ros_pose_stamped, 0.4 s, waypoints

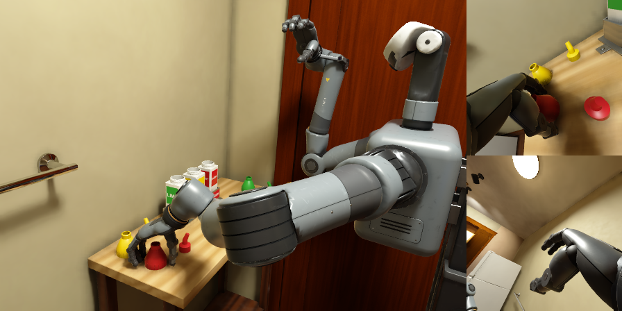R 367 -40 573, -4 95 -32, 12 32 94, 68, tips 17 4 124, 27 89 125, 6 89 125, -16 89 121. L 563 314 19, 0 0 -100, -94 -35 0, 68, tips 17 -4 124, 27 -88 125, 6 -89 125, -16 -89 121. Base. Camera 18 837 521, 51 -82 -28, -84 -54 4
right_pose: {position: {x: 0.3674, y: -0.0396, z: 0.5726}, orientation: {x: -0.035, y: -0.812, z: -0.581, w: 0.051}}
right_gripper: {position: 0.0684}
right_thumb: {thumb_x: 0.0167, thumb_y: 0.0043, thumb_z: 0.1236}
right_index: {index_x: 0.0274, index_y: 0.0889, index_z: 0.1247}
right_middle: {middle_x: 0.0056, middle_y: 0.0893, middle_z: 0.1248}
right_ring: {ring_x: -0.0163, ring_y: 0.0887, ring_z: 0.1212}
left_pose: {position: {x: 0.5627, y: 0.3138, z: 0.0186}, orientation: {x: -0.823, y: 0.568, z: 0.001, w: 0.001}}
left_gripper: {position: 0.0680}
left_thumb: {thumb_x: 0.0168, thumb_y: -0.0043, thumb_z: 0.1237}
left_index: {index_x: 0.0274, index_y: -0.0885, index_z: 0.1249}
left_middle: {middle_x: 0.0056, middle_y: -0.0891, middle_z: 0.1248}
left_ring: {ring_x: -0.0164, ring_y: -0.0892, ring_z: 0.1212}
base: {forward: 0.0000, left: 0.0000, turn_left: 0.000}

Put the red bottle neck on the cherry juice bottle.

right_pose: {position: {x: 0.3677, y: -0.0397, z: 0.5724}, orientation: {x: -0.035, y: -0.812, z: -0.581, w: 0.051}}
right_gripper: {position: 0.0689}
right_thumb: {thumb_x: 0.0169, thumb_y: 0.0038, thumb_z: 0.1236}
right_index: {index_x: 0.0278, index_y: 0.0883, index_z: 0.1247}
right_middle: {middle_x: 0.0056, middle_y: 0.0890, middle_z: 0.1248}
right_ring: {ring_x: -0.0168, ring_y: 0.0888, ring_z: 0.1212}
left_pose: {position: {x: 0.5633, y: 0.3146, z: 0.0191}, orientation: {x: -0.825, y: 0.565, z: 0.001, w: 0.000}}
left_gripper: {position: 0.0504}
left_thumb: {thumb_x: 0.0168, thumb_y: -0.0153, thumb_z: 0.1237}
left_index: {index_x: 0.0264, index_y: -0.0785, index_z: 0.1249}
left_middle: {middle_x: 0.0056, middle_y: -0.0781, middle_z: 0.1248}
left_ring: {ring_x: -0.0154, ring_y: -0.0782, ring_z: 0.1212}
